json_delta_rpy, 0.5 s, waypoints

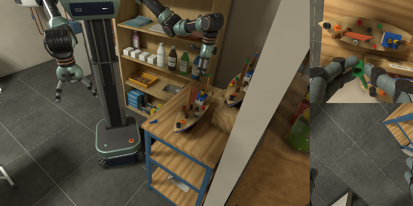R 615 -88 349, 0 0 -100, 0 100 0, 126, tips 0 -75 146, 12 74 147, -12 74 147. L 543 504 352, 0 0 -100, -75 66 0, 7, tips 0 11 145, 12 -12 146, -12 -15 146. Base. Camera 1268 88 785, -77 18 -62, 23 97 0

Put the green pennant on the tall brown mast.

{"right": {"position": {"x": -0.6, "y": 0.4, "z": 0.6}, "rotation": {"roll": 0.0, "pitch": -0.1, "yaw": 0.0}, "index": {"index_x": 0.0, "index_y": -0.1, "index_z": 0.0}, "middle": {"middle_x": 0.0, "middle_y": -0.1, "middle_z": 0.0}}, "left": {"position": {"x": 7.2, "y": -30.3, "z": -12.2}, "rotation": {"roll": -0.6, "pitch": -1.0, "yaw": 33.9}, "grip": 0.00, "thumb": {"thumb_x": 0.0, "thumb_y": -14.6, "thumb_z": -6.4}, "index": {"index_x": 0.0, "index_y": 13.2, "index_z": -5.2}, "middle": {"middle_x": 0.0, "middle_y": 12.5, "middle_z": -4.9}}, "base": {"forward": 0.2, "left": -0.1, "turn_left": 0.0}}
